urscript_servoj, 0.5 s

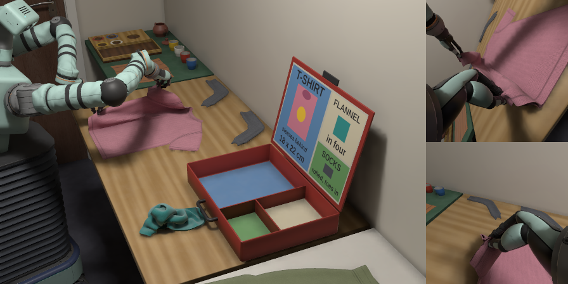R joints 101 80 -77 104 91 -59 110, 646 -210 927, 13 56 -82, 91 -40 -13, 0, tips 11 30 105, 18 40 105, 3 42 106. L joints 129 13 -88 107 -143 104 -117, 391 -136 859, 7 24 -97, -91 42 4, 0, tips 12 -30 105, 18 -42 106, 4 -43 106. Torso joints 120. Base. Camera -409 -2005 1882, 51 69 -51, 80 -60 -2
servoj([1.7638, 1.3900, -1.3385, 1.8145, 1.5841, -1.0362, 1.9272]) # right
rq_move(255) # right
set_thumb([0.011, 0.030, 0.105]) # right
set_index([0.018, 0.040, 0.105]) # right
set_middle([0.003, 0.042, 0.106]) # right
servoj([2.2591, 0.2276, -1.5301, 1.8717, -2.4885, 1.8169, -2.0474]) # left
rq_move(255) # left
set_thumb([0.012, -0.030, 0.105]) # left
set_index([0.018, -0.042, 0.106]) # left
set_middle([0.004, -0.043, 0.106]) # left
set_torso([0.120])
set_base([0.000, 0.000, 0.0000])

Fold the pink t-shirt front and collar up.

servoj([1.7825, 1.2695, -1.3455, 1.7821, 1.5178, -1.0808, 2.0435]) # right
set_thumb([0.019, 0.071, 0.080]) # right
set_index([0.014, 0.015, 0.089]) # right
set_middle([0.005, 0.028, 0.097]) # right
servoj([2.2323, 0.3130, -1.5648, 1.9731, -2.5143, 1.7967, -2.0157]) # left
set_thumb([0.018, -0.072, 0.079]) # left
set_index([0.014, -0.015, 0.089]) # left
set_middle([0.004, -0.027, 0.097]) # left
set_base([0.000, 0.000, 0.0001])
